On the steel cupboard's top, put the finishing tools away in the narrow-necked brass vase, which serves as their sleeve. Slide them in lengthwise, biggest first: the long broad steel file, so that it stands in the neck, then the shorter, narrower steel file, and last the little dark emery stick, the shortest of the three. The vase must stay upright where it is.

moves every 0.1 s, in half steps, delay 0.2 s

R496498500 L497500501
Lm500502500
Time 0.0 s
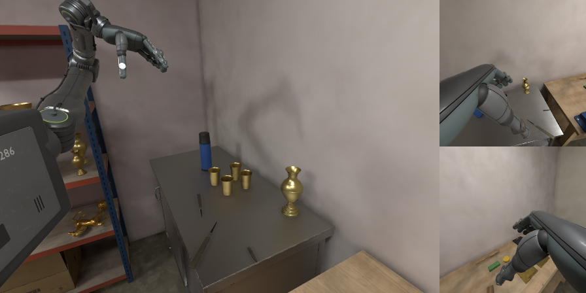C520 R521538242557566549580467451114t518487647i525624648m505625649r485625645l467623622e414535166 L440497433532591474416514447114t518513647i525376648m505376649r485375645l467377622e356492496

Li498500500m500523498r500513501l500503501
L496498500i495500500m500552482r500549492l502526508
Li494500499m502563454r502569465l507563495
Lm503544450r503557438l509571461
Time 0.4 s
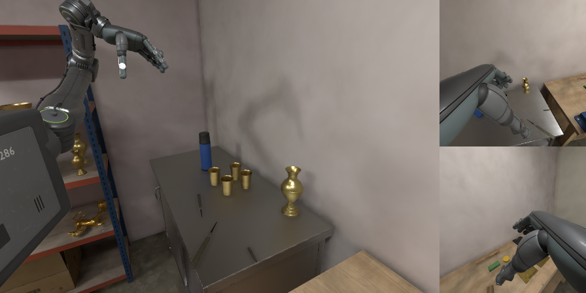C520 R521538242557566549580467451114t518487647i525624648m505625649r485625645l467623622e414535166 L440497433532591474416514447105t518513647i523376648m504404645r485396645l467386626e355491496

Lm502518466r503525446l506544446
Ll501511459
Li499500500m500501492l500499485
Lr500500498l500498495
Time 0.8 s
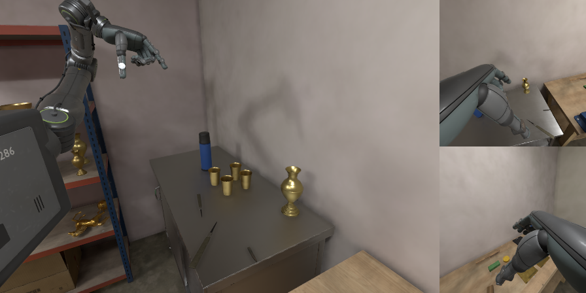C520 R521538242557566549580467451114t518487647i525624648m505625649r485625645l467623622e414535166 L440497433532591474416514447083t518513647i519376647m507448595r488452583l475456582e354491495

Ll500499496
Ll501500498
Ll501500498
hold
hold
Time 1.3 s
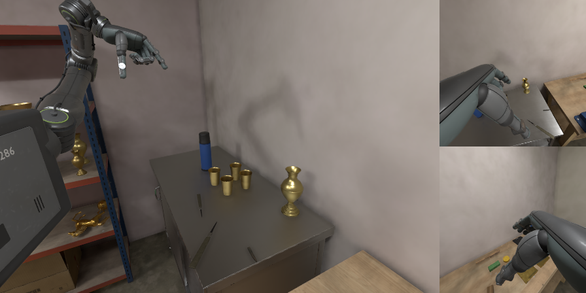C520 R521538242557566549580467451114t518487647i525624648m505625649r485625645l467623622e414535166 L440497433532591474416514447083t518513647i518376647m507448589r488452579l475453571e354491495

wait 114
L496502503t500499501i500507502
L499504502497498501500t500495501i500511502
L505510503491494505500t500492501i500512501
L511516505485490508500t500490501i500511500
L517524506478486514500t500490501i500510500
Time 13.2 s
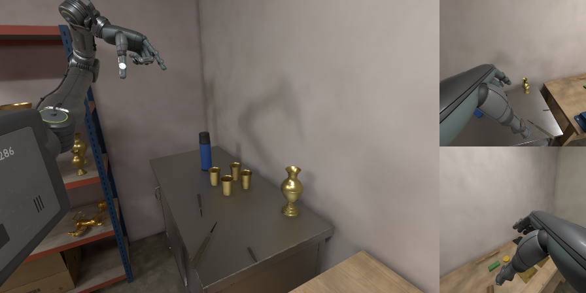C520 R520538242557566549580467451114t518487647i525624648m505625649r485625645l467623622e414535166 L440498433532591474416514447078t518512647i518383649m507448589r488452579l475453571e356492496

L526532506473482516500t500493500i500510498
L533540509468478520500i500510492
L534544507464476521500t500499498i500510487
L536548508463474522500t500495500i501509484
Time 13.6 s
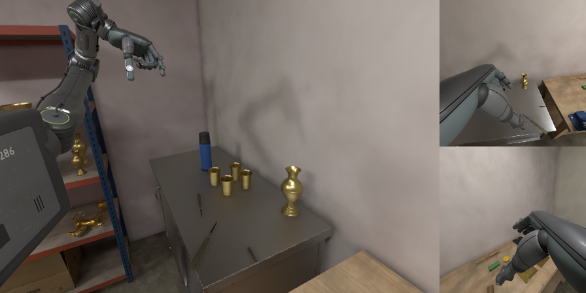C520 R521538242557566549580467451114t518487647i525624648m505625649r485625645l467623622e414535166 L443501433528590466420502440057t518498650i518398649m507448589r488452579l475453571e356490496

L538550509460474523500t500492500i502509488
L539554512460472523500t500491498i501505494
L538556509459470525500t500490491i501503498
L538556509458470524500t500489484i500503500
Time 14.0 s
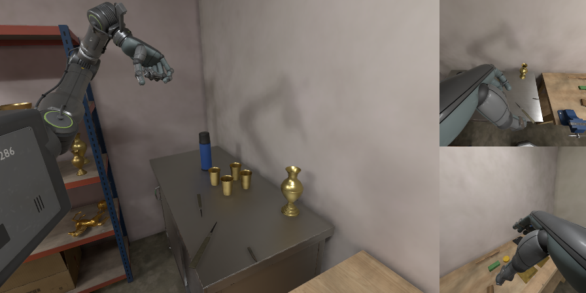C520 R521538242557566549580467451114t518487647i525624648m505625649r485625645l467623622e414535166 L450510434521583449431476431044t518492648i520413630m507448589r488452579l475453571e358489495

L537558511458470524500t501489483i500503500
R496498498 L535558510458470524500t501490488
L535560510458470524500t499500501i500502499m500500499
L532560511459470525500t499499503i501505499m500500497r500500498l500500498
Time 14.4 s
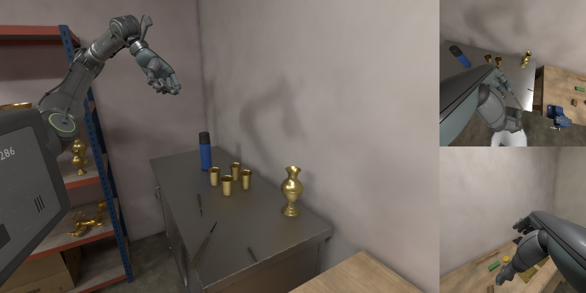C520 R521538242557566549580467451114t518487647i525624648m505625649r485625645l467623622e414535166 L457518434520572434448450430027t519477631i520417629m507448589r488452579l475453571e362490496

L531560510458470524500t500501498i500500501m501500500r500501500l500501500
L527558508460470523500t502497496i500499501m500500501r500500501l500500501
L525558507461470522500t501498497r500500501
L523556508461472522500t501496499i500499500
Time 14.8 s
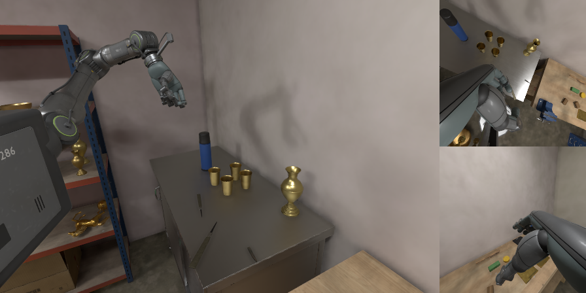C520 R521538242557566549580467451114t518487647i525624648m505625649r485625645l467623622e414535166 L463527435522560423466431437024t518476631i520420629m507448587r488452578l475454570e365490497

L520554509462472520500
L515550509465474519500e514524513
L514548509467474518500e511520510
L509546509469476519500
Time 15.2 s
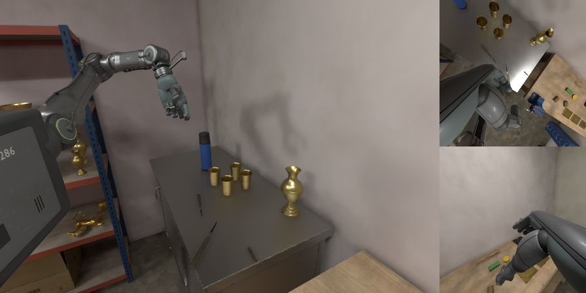C520 R521538242557566549580467451114t518487647i525624648m505625649r485625645l467623622e414535166 L468536435529542414487413452021t520472628i520417630m507448588r488452579l474453571e368495499

L506544507470478517500e510560525
L504540506473480516500e509562524
L504538506474480514500e504542515
L502536505475482515500e502512505
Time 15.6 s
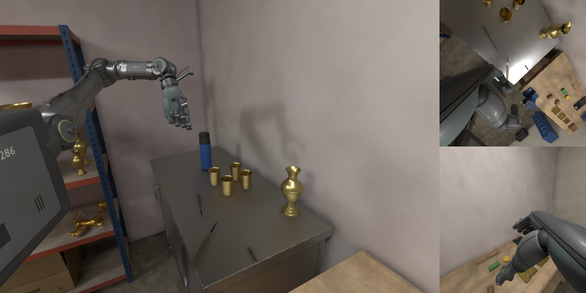C520 R521538242557566549581467451114t518487647i525624648m505625649r485625645l467623622e414535166 L471543436537530412501405468021t520471628i520417630m507448588r488452579l474453571e370502502

L500536504475482515500e497498501
L498534504476482513500e500492496
L496534503476482513500e500506500
L496534505476482513500e499514502
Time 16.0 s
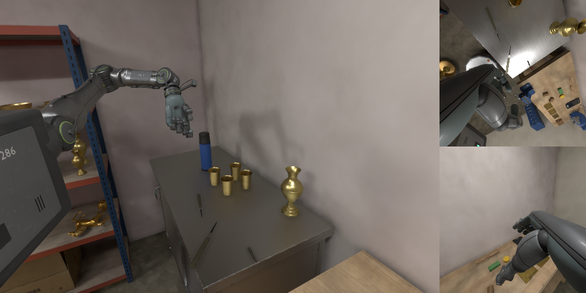C520 R521538242557566549580467451114t518487647i525624648m505625649r485625645l467623622e414535166 L473549437544521413512402483021t520471628i520417630m507448588r488452579l474453571e370504503

L496536505475482515500e497512505
L495536506475482515500e497508505
L493534506475482515500e496504503
L492532503476482513500e497506501
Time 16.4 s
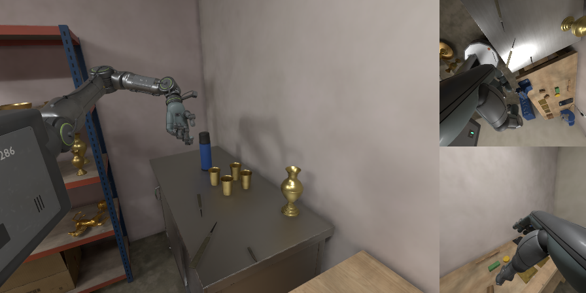C520 R521538242557566549581467451114t518487647i525624648m505625649r485625645l467623622e414535166 L474555438551512415521402498021t520471628i520417630m507448588r488452579l474453571e370505503

L490530502476482513500e498498499
L490530502476482513500e502486496
L488530501475482515500e497498501
L488530503475482515500e499500502
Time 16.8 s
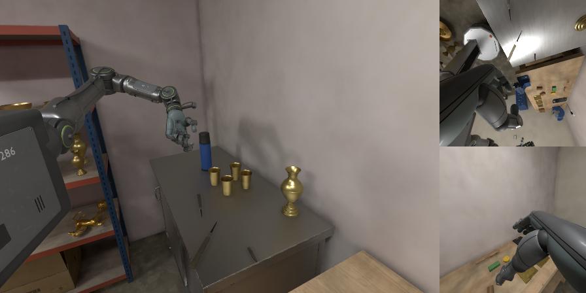C520 R521538242557566549580467451114t518487647i525624648m505625649r485625645l467623622e414535166 L474560438559505419528405514021t520471628i520417630m507448588r488452579l474453571e369506503

L488528503475482515500e495514506
L486526502476482513500
L486526502476482513500
L485526499474480512500e483538512
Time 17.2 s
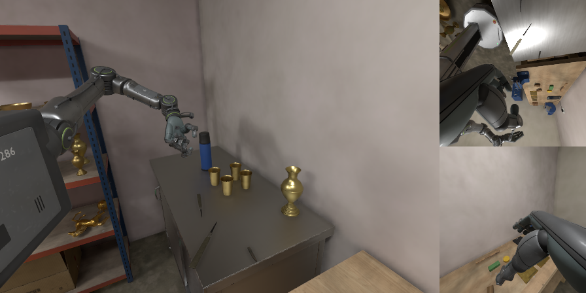C520 R521538242557566549580467451114t518487647i525624648m505625649r485625645l467623622e414535166 L474565439567499426533411530021t520471628i520417630m507448588r488452579l474453571e369507504

L485526499474480514500e479544512
L484526501471478515500e477548511
L482528500468478516500e475552510
L480532500463474518500e466556511
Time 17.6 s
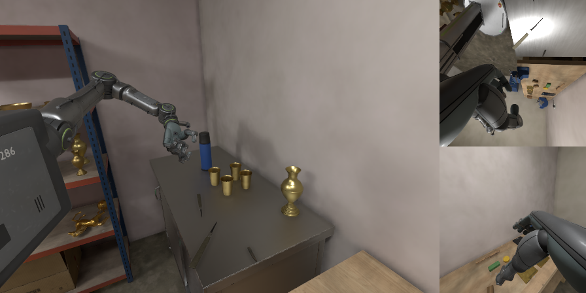C520 R521537242557566549580467451114t518487647i525624648m505625649r485625645l467623622e414535166 L472569439575495434535419547021t520471628i520417630m507448588r488452579l474453571e366514505

L478534499457470522500e463566509
L477536498451462525500e455576507
L474538499444458529500e446586506
L476540500437452535500e437598502
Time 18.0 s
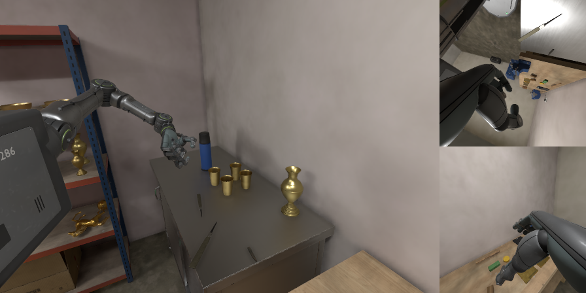C520 R521538242557566549581467451114t518487647i525624648m505625649r485625645l467623622e414535166 L471574440583491446535432565021t520471628i520417630m507448588r488452579l474453571e362521507

L480544504434448537500e432610494
L490552513434440542500
L499564526439436549500
L501586540455434554500
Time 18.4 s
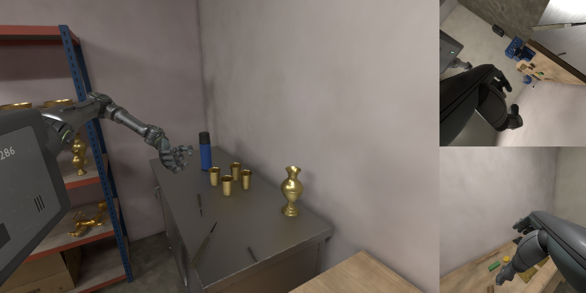C520 R521538242557566549581467451114t518487647i525624648m505625649r485625645l467623622e414535166 L469582441597495476521469593021t520471628i520417630m507448588r488452579l474453571e350541507

L500606555473436562500
L494622555478438569500
L485628546476442575500
L485618517461446573500
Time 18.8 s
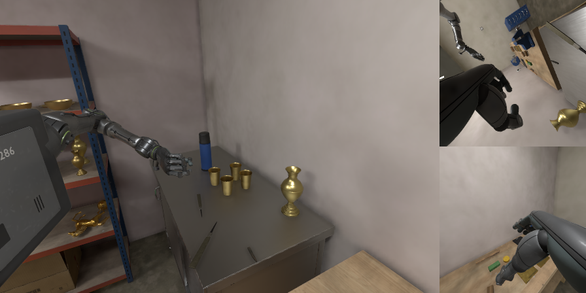C520 R521538242557566549580467451114t518487647i525624648m505625649r485625645l467623622e414535166 L469595449598518507494494600021t520471628i520417630m507448588r488452579l474453571e344553504

L493598486446452568500
L508576460437458559500
L522562444434462551500
L532558437436464547500
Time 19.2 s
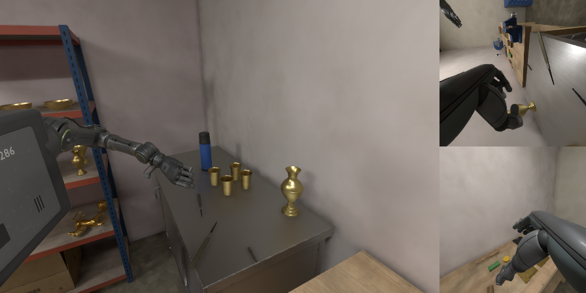C520 R521538242557566549580467451114t518487647i525624648m505625649r485625645l467623622e414535166 L467616454577558528464504593021t520471628i520417630m507448588r488452579l474453571e343573500

L537560436436464547500
L537564436439466549500
L534570437442466552500
L532576436445468556500
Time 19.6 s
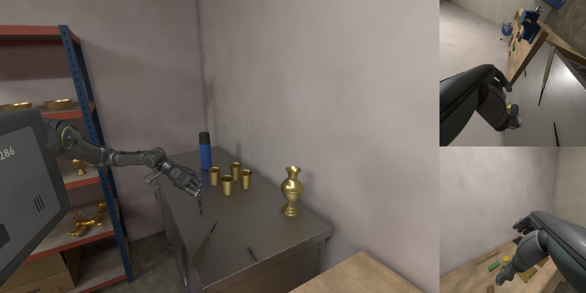C520 R521538242557566549580467451114t518487647i525624648m505625649r485625645l467623622e414535166 L471628445552584515441522578021t520471628i520417630m507448588r488452579l474453571e352598490

L530580437446468559500
L529582438450470558500
L525580441454470556500
L521570446461474550500
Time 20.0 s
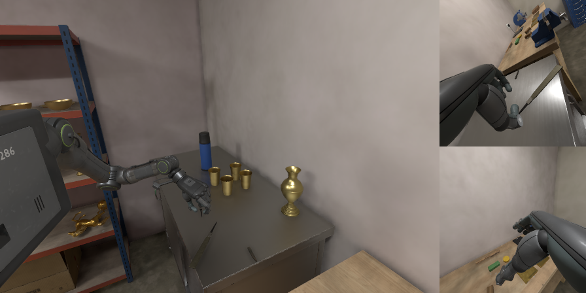C520 R521538242557566549580467451114t518487647i525624648m505625649r485625645l467623622e414535166 L476643432519598490419521555021t520471628i520417630m507448588r488452579l474453571e369621471

L516560452466478544500
L513546464473484534500
L508534473481488526500
L505522485488492516500
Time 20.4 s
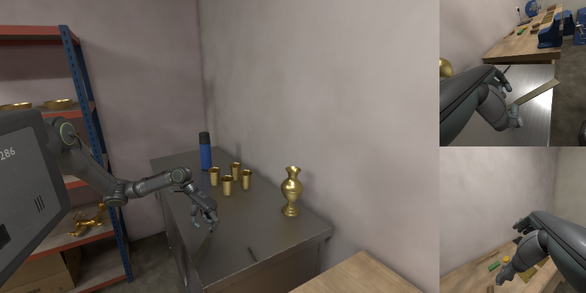C520 R521538242557566549580467451114t518487647i525624648m505625649r485625645l467623622e414535166 L478653423496596471409508540021t520471628i520417630m507448588r488452579l474453571e377628462

L502512492
hold
L498502499499498502500
hold
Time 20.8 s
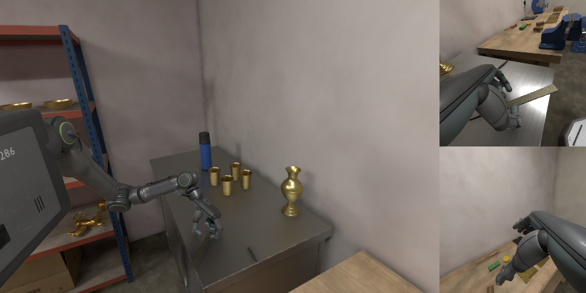C520 R521538242557566549580467451114t518487647i525624648m505625649r485625645l467623622e414535166 L479658419486592462406500535021t520471628i520417630m507448588r488452579l474453571e381631457

hold
hold
hold
hold
L496498503
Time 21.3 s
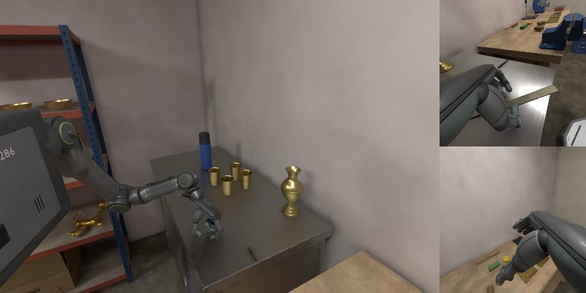C520 R521538242557566549580467451114t518487647i525624648m505625649r485625645l467623622e414535166 L479658419486591462406500534021t520471628i520417630m507448588r488452579l474453571e382631457

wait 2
L497498501
hold
L497498501
hold
L497500501
L497504501
L496508498
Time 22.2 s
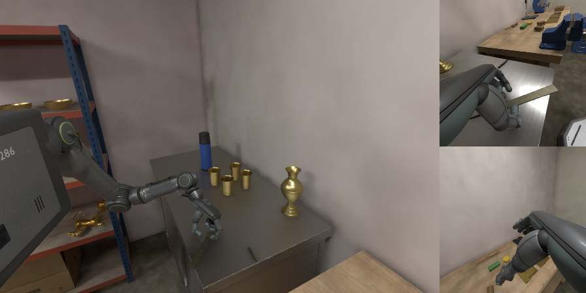C520 R521538242557566549580467451114t518487647i525624648m505625649r485625645l467623622e414535166 L479658419486591462406500534021t520471628i520417630m507448588r488452579l474453571e381631457

L496512498
L496514498
L496514498
L496514498
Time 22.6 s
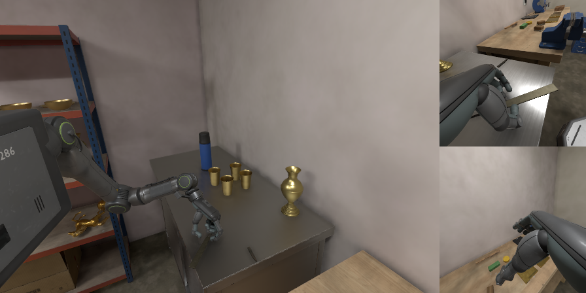C520 R521538242557566549580467451114t518487647i525624648m505625649r485625645l467623622e414535166 L479660419486591462406500534021t520471628i520417630m507448588r488452579l474453571e381631456

L496512498
L498512499
L498512499
L498514499
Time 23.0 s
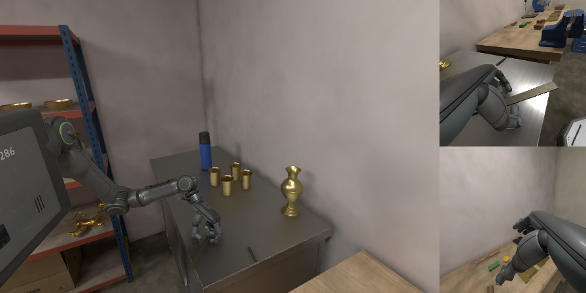C520 R521538242557566549580467451114t518487647i525624648m505625649r485625645l467623622e414535166 L478662418486591462406500534021t520471628i520417630m507448588r488452579l474453571e380632454

L497514501
L497514501
L497498501
Lt499500501
